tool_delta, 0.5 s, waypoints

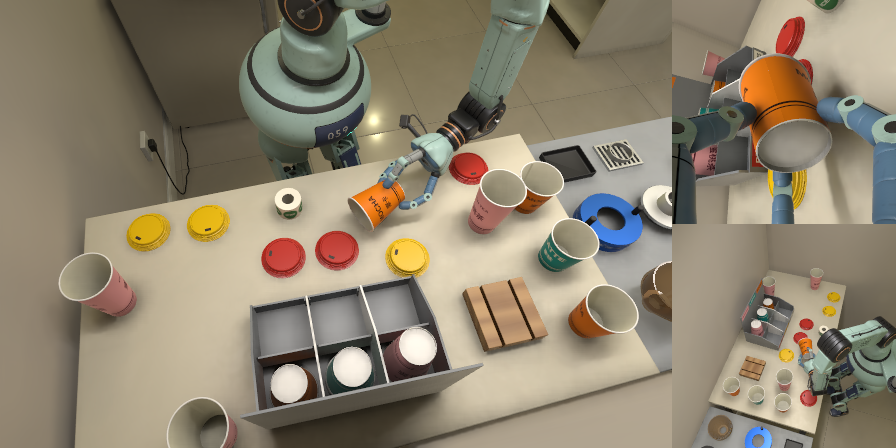R 121 740 491, -74 33 -58, 31 94 15, 57, tips 0 -33 146, 34 18 146, -34 18 146. Base. Camera 823, 0 88 48, 100 0 0

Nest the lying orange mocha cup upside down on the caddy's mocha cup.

R466454536485523532484t500501500i491498498m508498499 B500500500
